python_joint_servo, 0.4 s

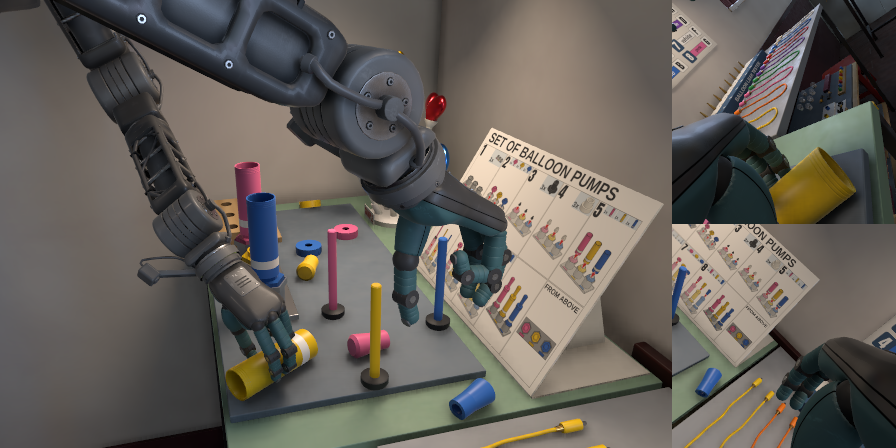R joints 54 90 -85 102 82 -23 0, 464 -488 1015, 0 -1 -100, 97 26 0, 59, tips 15 10 124, 24 84 125, 6 84 125, -10 40 66. L joints 24 -6 -87 62 -15 -33 42, 331 -241 800, 22 -7 -97, -49 85 -18, 39, tips 15 -19 124, 24 -73 125, 6 -73 125, -10 -40 64. Torso joints 532. Base. Camera 246 -913 1285, 25 89 -38, 96 -27 -1
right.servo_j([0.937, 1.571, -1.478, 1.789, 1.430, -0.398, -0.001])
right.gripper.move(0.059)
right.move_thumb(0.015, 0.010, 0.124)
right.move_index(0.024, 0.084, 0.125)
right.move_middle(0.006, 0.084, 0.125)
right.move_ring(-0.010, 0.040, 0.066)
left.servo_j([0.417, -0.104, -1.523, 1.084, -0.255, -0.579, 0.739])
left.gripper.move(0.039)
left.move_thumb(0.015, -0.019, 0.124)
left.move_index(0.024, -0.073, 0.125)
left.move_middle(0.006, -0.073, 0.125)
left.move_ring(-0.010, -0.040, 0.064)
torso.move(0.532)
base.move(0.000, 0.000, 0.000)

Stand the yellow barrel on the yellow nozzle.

right.move_thumb(0.015, 0.009, 0.124)
left.servo_j([0.429, -0.085, -1.523, 1.148, -0.220, -0.622, 0.712])
left.gripper.move(0.023)
left.move_thumb(0.018, -0.055, 0.113)
left.move_index(0.022, -0.054, 0.120)
left.move_middle(0.006, -0.055, 0.119)
left.move_ring(-0.010, -0.040, 0.060)
